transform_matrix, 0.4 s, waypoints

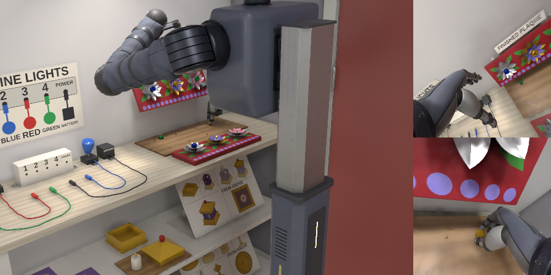R 660 -396 24, 13 22 -97, 86 -51 0, 8, tips 15 30 125, 15 64 126, 6 44 74, -10 40 66, -21 39 59. L 590 -17 314, 0 0 -100, -100 0 0, 96, tips 15 12 123, 21 -106 124, 4 -106 125, -13 -107 122, -28 -104 102. Base. Camera -789 971 683, 69 -64 -35, -69 -73 -2
right matrix: 0.494 0.860 0.131 0.660 0.830 -0.511 0.224 -0.396 0.260 -0.002 -0.966 0.024; gripper: 0.008; thumb: 0.015 0.030 0.125; index: 0.015 0.064 0.126; middle: 0.006 0.044 0.074; ring: -0.010 0.040 0.066; little: -0.021 0.039 0.059
left matrix: 0.000 -1.000 0.000 0.590 -1.000 0.000 0.000 -0.017 0.000 0.000 -1.000 0.314; gripper: 0.096; thumb: 0.015 0.012 0.123; index: 0.021 -0.106 0.124; middle: 0.004 -0.106 0.125; ring: -0.013 -0.107 0.122; little: -0.028 -0.104 0.102
base: 0.000 0.000 0.000

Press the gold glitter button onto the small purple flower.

right matrix: 0.494 0.860 0.131 0.659 0.830 -0.511 0.224 -0.396 0.259 -0.001 -0.966 0.025; gripper: 0.000; thumb: 0.016 0.040 0.122; index: 0.017 0.055 0.123; middle: 0.006 0.044 0.071; ring: -0.010 0.040 0.063; little: -0.021 0.039 0.057
base: 0.000 0.000 -0.001
